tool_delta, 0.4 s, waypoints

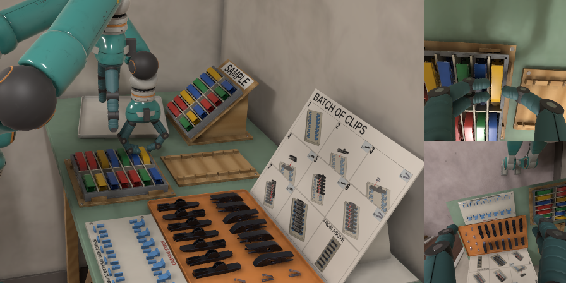R -166 432 1132, 0 100 0, -20 0 98, 126, tips 0 -75 146, 12 74 147, -12 74 147. L -144 707 1545, 0 100 -1, 94 0 33, 18, tips 0 19 130, 12 -16 131, -12 -16 131. Base. Camera 1545, 2 40 92, 100 -5 0

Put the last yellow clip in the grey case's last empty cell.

Ri500500500 L500500496500500500503t500500500i500497500m500497500
